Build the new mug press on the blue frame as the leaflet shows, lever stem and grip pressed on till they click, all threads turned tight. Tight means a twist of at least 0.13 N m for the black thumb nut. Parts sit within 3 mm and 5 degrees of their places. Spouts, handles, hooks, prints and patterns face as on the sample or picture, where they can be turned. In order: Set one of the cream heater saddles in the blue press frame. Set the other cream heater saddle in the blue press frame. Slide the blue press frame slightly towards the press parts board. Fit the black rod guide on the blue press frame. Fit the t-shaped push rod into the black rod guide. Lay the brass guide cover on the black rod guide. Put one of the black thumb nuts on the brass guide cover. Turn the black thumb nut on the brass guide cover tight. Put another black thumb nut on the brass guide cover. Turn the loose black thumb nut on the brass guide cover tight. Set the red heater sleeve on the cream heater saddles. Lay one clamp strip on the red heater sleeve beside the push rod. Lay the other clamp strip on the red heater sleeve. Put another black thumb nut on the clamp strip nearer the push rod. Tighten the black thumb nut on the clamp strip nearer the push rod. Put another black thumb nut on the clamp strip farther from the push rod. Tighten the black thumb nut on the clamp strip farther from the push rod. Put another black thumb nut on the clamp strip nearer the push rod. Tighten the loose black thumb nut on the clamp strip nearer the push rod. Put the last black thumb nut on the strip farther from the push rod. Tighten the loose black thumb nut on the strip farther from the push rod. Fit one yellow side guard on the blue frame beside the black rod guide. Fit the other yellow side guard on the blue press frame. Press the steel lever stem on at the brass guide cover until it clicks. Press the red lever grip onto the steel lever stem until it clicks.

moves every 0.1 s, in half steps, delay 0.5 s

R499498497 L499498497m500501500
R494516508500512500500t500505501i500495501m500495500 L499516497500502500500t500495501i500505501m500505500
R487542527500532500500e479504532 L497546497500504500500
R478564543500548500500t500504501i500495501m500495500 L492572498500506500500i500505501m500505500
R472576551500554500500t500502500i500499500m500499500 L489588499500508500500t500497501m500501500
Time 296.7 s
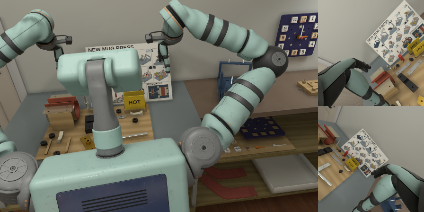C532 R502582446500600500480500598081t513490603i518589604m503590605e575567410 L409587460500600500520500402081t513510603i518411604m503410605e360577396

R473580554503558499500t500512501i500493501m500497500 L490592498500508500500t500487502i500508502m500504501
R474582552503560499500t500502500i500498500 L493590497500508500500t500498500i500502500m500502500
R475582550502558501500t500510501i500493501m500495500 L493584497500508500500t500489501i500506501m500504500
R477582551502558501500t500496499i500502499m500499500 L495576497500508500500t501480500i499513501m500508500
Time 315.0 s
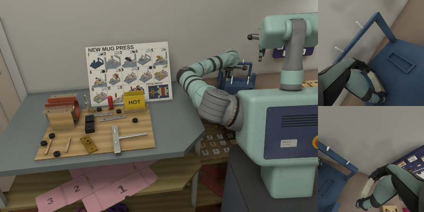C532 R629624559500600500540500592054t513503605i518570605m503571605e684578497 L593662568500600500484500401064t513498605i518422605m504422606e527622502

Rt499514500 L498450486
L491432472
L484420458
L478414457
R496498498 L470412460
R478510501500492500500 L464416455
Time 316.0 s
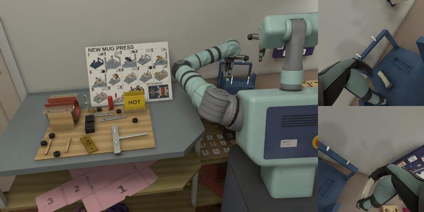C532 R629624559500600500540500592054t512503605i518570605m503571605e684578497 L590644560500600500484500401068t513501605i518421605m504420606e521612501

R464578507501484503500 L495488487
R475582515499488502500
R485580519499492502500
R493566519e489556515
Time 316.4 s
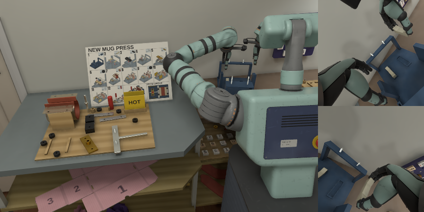C532 R621630559499600500531501595054t512503605i518570605m503571605e681582500 L581628550500600501484501401068t513501605i518421605m504420606e511602496

R501548516502498501500
R502524510
R502504501
hold
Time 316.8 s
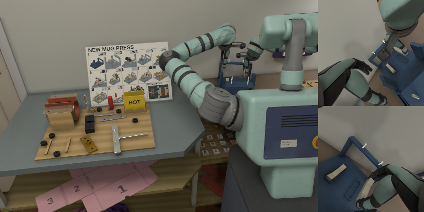C532 R613648561498600499518501598054t513503605i518570605m503571605e676593505 L579625546500600500484500401068t513501605i518421605m504420606e508599494

hold
hold
hold
L503496499
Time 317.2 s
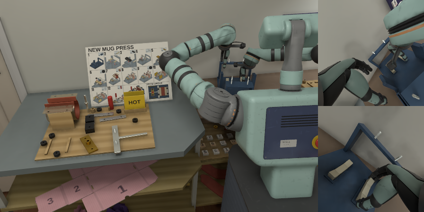C532 R612660565498600499516501599054t513503605i518570605m503571605e675601507 L579625546500600500484500401068t513501605i518421605m504420606e508599494

L503496499
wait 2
R501500498
R501502498501500498500
R501502498
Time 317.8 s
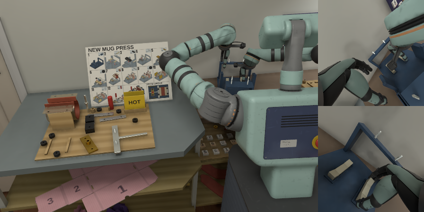C532 R612660565498600500516501599054t513503605i518570605m503571605e675601507 L579625546500600500484500401068t513501605i518421605m504420606e508599494

R501502498
R501502498
R499502497
R499502497
R501502498
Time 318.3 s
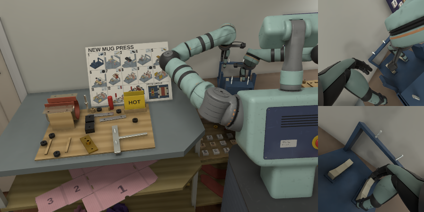C532 R612660565498600500516501599054t513503605i518570605m503571605e675601507 L579625546500600500484500401068t513501605i518421605m504420606e508600494

hold
hold
hold
Rt500507500i500496500m500498500
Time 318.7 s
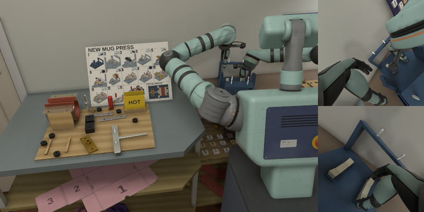C532 R612661565498600500516500599054t513503605i518570605m503571605e674602507 L579625546500600500484500401068t513501605i518421605m504420606e508599494

Rt501500500i500499500m500499500
Rt500499500i500501500m500501500
Rt500498500i500502500m500502500
Rt500498500i500502500m500503500
Rt500498500i500503500m500503500
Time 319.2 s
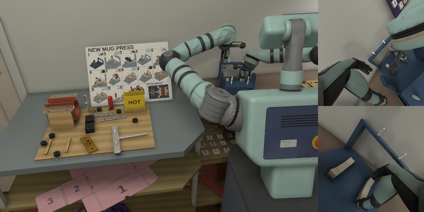C532 R612662565498600500516500599054t513503605i518570605m503571605e674602507 L579625546500600500484500401068t513501605i518421605m504420606e508600494

Rt500496500i500507500m500507500
Rt500498500
Rt499500500
Rt500502500
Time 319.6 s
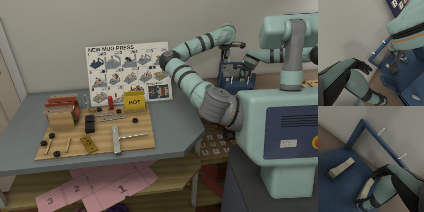C532 R612662565498600500516500599058t513501605i518571605m503572605e674602507 L579625546500600500484500401068t513501605i518421605m504420606e508599494

hold
hold
R500472491 Lt500506500i500494500m500494500
R499444484
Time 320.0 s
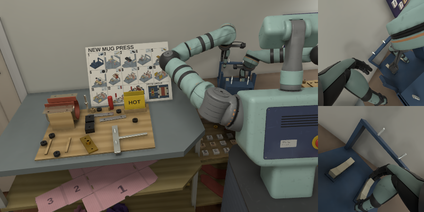C532 R612662565498600500516500599067t513498605i518577605m503578605e674602507 L579625546500600500484500401068t513501605i518421605m504420606e508599494

R502418481500496500500
R508400484501490498500
R516394499501480498500
R525398518499474497500 L505498494
R526412534498478499500 L526506472
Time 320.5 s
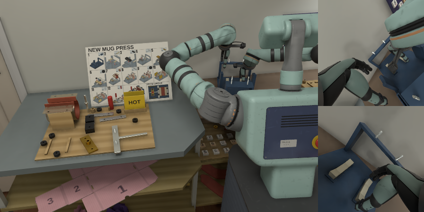C532 R612658564498600500516500599067t513500605i518579605m503579605e675601507 L579625546500600500484500401074t513504605i518417606m503418606e508600494

R524428540500486500500 L548512449
R515458525 L564516433
R506484505 L568520428
L553530443
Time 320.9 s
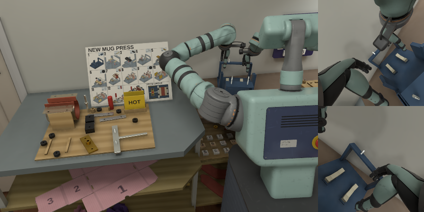C532 R614637563499600500505500600067t513500605i518579605m503579605e679590504 L579625546500600500484500401080t513507604i518415605m503415606e508599494

L535538463
L515526481
hold
hold
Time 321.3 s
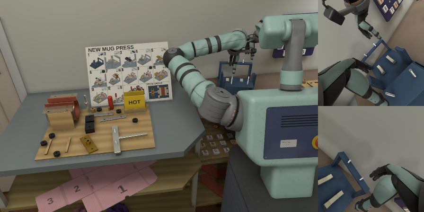C532 R618625570500600499496501600067t513500605i518579605m503579605e680585502 L590629534500600500484500401080t513507604i518415605m503415606e512597496

hold
L501512498
L501528498
L500534500
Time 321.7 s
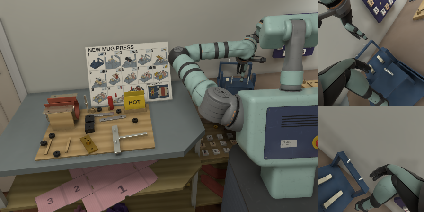C532 R618625570500600500497500600067t513500605i518579605m503579605e680585502 L596635527500600500484500401080t513507604i518415605m503415606e518597498

L500534500503500499500
L501534498
L500530496
L499518488
